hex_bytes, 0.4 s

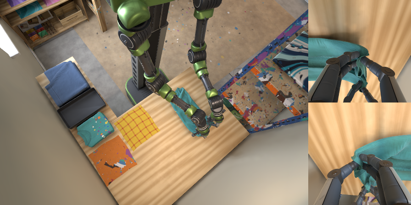R 431 1324 186, 17 98 -7, -54 15 83, 0, tips 0 -5 145, 12 7 145, -12 5 147. L 515 1325 262, 0 98 -18, 57 -15 -81, 0, tips 0 10 145, 12 -8 146, -12 -6 146. Base. Camera 1399, 7 95 30, 100 -7 0

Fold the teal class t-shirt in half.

7F882879583F801800FFF8008008008008008008008008007EA7DC7977CA7ED808FFF800800800800800800800800800800800800
